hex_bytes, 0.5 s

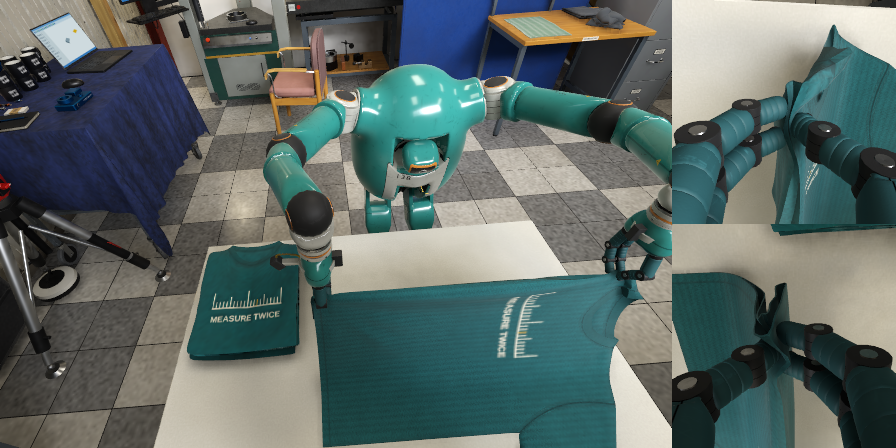R -60 584 371, 0 100 1, -7 -1 100, 0, tips 0 -9 145, 12 3 146, -12 3 146. L 551 584 412, 0 100 1, 6 1 -100, 0, tips 0 12 146, 12 -5 147, -12 -4 147. Base. Camera 829, -4 71 70, 100 6 0

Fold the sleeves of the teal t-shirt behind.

7FF76571E80A8067FFFF580080080080080080080080080080289871F800800800FFF800800800800800800800800800800800800
